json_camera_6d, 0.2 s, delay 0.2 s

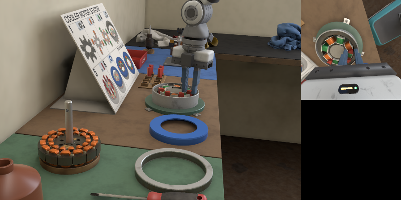R 116 -33 1037, -5 94 35, 86 22 -47, 21. Camera 382, 5 -94 -34
{"arm": {"position": [0.116, -0.033, 1.037], "rotation": [0.513, -0.272, 0.814, 0.857, 0.219, -0.466], "gripper": 0.021}}

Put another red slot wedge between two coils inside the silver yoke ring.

{"arm": {"position": [0.116, -0.043, 1.034], "rotation": [0.513, -0.272, 0.814, 0.857, 0.219, -0.467], "gripper": 0.029}}
